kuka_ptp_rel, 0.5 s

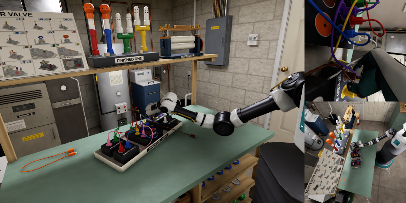R joints 46 18 64 -3 -56 -41, 679 -482 79, 21 -67 -71, 95 32 -2, 18, tips 15 24 124, 15 70 125, 7 44 73, -10 40 65, -21 39 59. Torso joints 326. Base. Camera 427 539 547, 22 -92 -32, -98 -21 -6

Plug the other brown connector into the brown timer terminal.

PTP_REL {A1 -0.50, A2 -0.53, A3 2.64, A4 -0.59, A5 -2.17, A6 0.29}
GRIP(16.4)
SET_index({index_x 0.2, index_y -2.0, index_z 0.3})
SET_middle({middle_x -0.9, middle_y -0.2, middle_z 1.8})
